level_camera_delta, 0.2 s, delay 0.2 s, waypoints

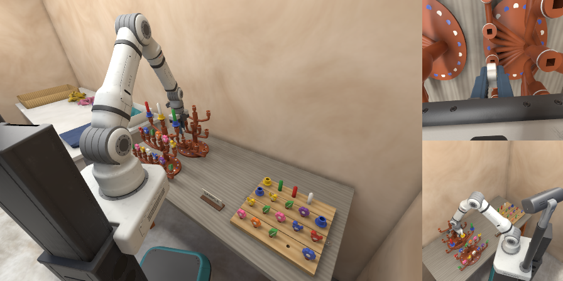R -212 525 971, 1 100 1, 62 -1 79, 12. Base. Camera 667, -4 53 85, 100 8 0

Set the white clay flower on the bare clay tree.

R500525500500500500488 B500500500
